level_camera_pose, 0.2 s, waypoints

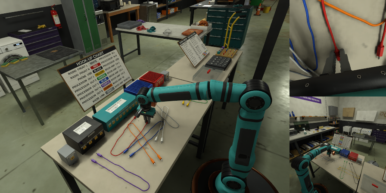R -25 802 867, 4 100 9, -91 0 42, 12. Base. Camera 815, -3 57 82, 100 5 0
R494700467504600509409500542012 B500500500

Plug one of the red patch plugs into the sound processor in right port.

R493698466504600509409500542000
